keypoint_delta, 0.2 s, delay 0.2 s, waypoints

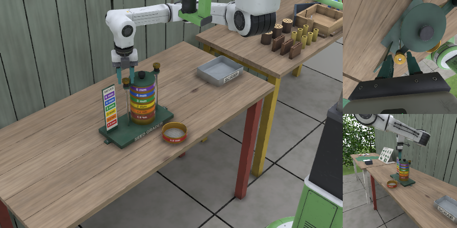R -163 945 1425, 0 100 0, 99 0 14, 37. Base. Camera 1201, 1 62 79, 100 -1 0

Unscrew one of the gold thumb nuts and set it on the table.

R500500500520500503479500497 B500500500
